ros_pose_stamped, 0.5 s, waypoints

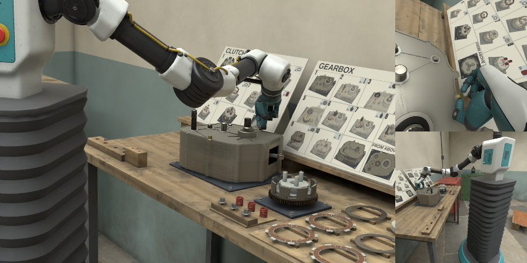R 503 -543 119, 0 0 -100, 96 27 0, 6, tips 17 32 106, 18 62 108, 7 44 74, -10 41 66, -22 39 60. Base. Camera -1283 -744 534, 95 21 -23, 22 -97 3
pose: {position: {x: 0.5034, y: -0.5427, z: 0.1191}, orientation: {x: -0.604, y: -0.797, z: 0.001, w: 0.000}}
gripper: {position: 0.0057}
thumb: {thumb_x: 0.0173, thumb_y: 0.0320, thumb_z: 0.1064}
index: {index_x: 0.0181, index_y: 0.0617, index_z: 0.1076}
middle: {middle_x: 0.0067, middle_y: 0.0437, middle_z: 0.0738}
ring: {ring_x: -0.0098, ring_y: 0.0405, ring_z: 0.0658}
little: {little_x: -0.0216, little_y: 0.0391, little_z: 0.0595}
base: {forward: 0.0000, left: 0.0000, turn_left: 0.000}

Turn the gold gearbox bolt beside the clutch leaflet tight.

pose: {position: {x: 0.5029, y: -0.5417, z: 0.1186}, orientation: {x: -0.606, y: -0.796, z: -0.001, w: 0.000}}
gripper: {position: 0.0000}
thumb: {thumb_x: 0.0173, thumb_y: 0.0370, thumb_z: 0.1064}
index: {index_x: 0.0181, index_y: 0.0567, index_z: 0.1076}
middle: {middle_x: 0.0067, middle_y: 0.0441, middle_z: 0.0731}
ring: {ring_x: -0.0099, ring_y: 0.0405, ring_z: 0.0659}
little: {little_x: -0.0213, little_y: 0.0391, little_z: 0.0593}
